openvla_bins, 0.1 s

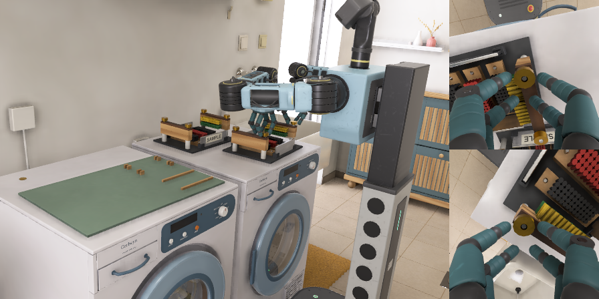R 303 -129 1948, -5 95 30, -100 -4 -5, 34, tips 19 -25 131, 19 26 131, -19 15 129, -19 -15 129. L 147 -71 1737, -6 95 30, -75 16 -65, 32, tips 18 25 131, 19 -24 131, -19 -15 129, -19 15 129. Base. Camera 1420, 6 -95 -30

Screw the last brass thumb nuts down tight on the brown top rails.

128 128 128 128 128 128 75 128 128 128 128 128 128 128 128 128 128 128 128 128 128 128 128 128 128 75 128 128 128 128 128 128 128 128 128 128 128 128 128 128 128
